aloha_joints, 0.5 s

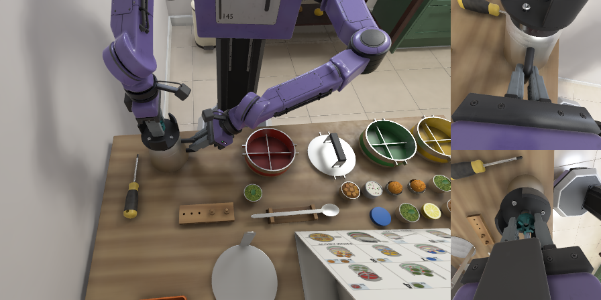R joints 151 -5 -3 95 25 -65 97, 531 -237 161, 0 1 -100, -99 -12 0, 32. L joints 84 16 81 84 98 37 -38, 522 -151 61, 9 -76 -65, -99 -12 0, 14. Torso joints 702. Base. Camera 895 -59 674, -50 0 -87, -2 100 1
[1.469, 0.287, 1.411, 1.462, 1.710, 0.645, -0.667, 0.15, 2.627, -0.083, -0.045, 1.659, 0.433, -1.138, 1.691, 0.34, 0.702, 0.000, 0.000, 0.000]

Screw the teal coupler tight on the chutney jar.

[1.466, 0.289, 1.413, 1.464, 1.712, 0.642, -0.668, 0.01, 2.628, -0.126, -0.074, 1.664, 0.489, -1.141, 1.844, 0.00, 0.702, 0.000, 0.000, 0.000]
